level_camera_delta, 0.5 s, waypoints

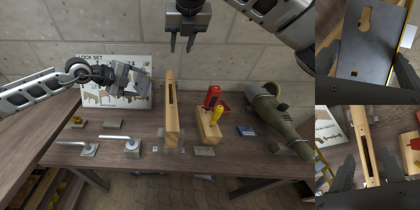R 78 141 422, 2 91 41, 100 0 -4, 41. L -69 272 407, 72 52 46, 33 -84 43, 82. Base. Head 2 44. Camera 1342, 0 69 72, 100 0 0

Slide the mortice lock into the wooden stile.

R500500500 L565482502524524473490 B500500500
